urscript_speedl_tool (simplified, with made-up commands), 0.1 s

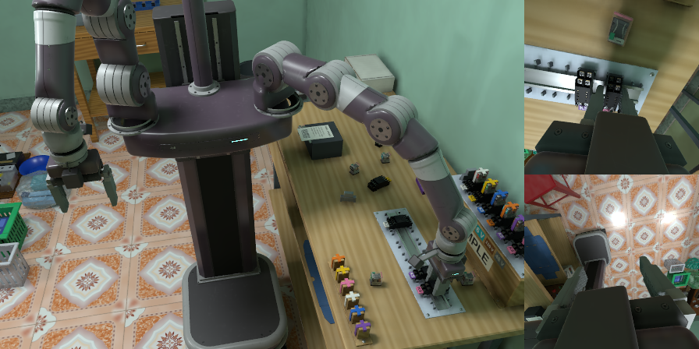R -400 661 699, 0 100 0, -99 0 -16, 94. L 406 955 673, 0 100 0, 16 0 -99, 28. Base. Camera 985, -2 65 76, 100 3 0

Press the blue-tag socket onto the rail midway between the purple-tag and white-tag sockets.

right: speedl(in_tool([0.000, 0.000, 0.000, 0.00, 0.00, 0.00]), a=5)
right: rq_move(0)
left: speedl(in_tool([-0.001, 0.002, -0.038, 0.00, 0.00, 0.00]), a=5)
left: rq_move(179)
set_base([0.000, 0.000, 0.00])
